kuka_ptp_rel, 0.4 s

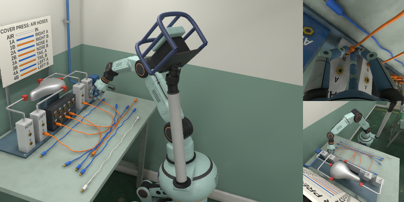R joints 31 26 80 37 44 -151, 608 -254 61, 50 8 -86, -17 99 0, 7, tips 0 -21 146, 8 5 149, -3 1 146. Torso joints 84. Base. Camera -205 1296 919, 23 -87 -44, -95 -30 10

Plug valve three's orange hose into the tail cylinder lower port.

PTP_REL {A1 0.60, A2 -1.10, A3 2.05, A4 0.92, A5 -0.39, A6 -1.50}
GRIP(1.7)
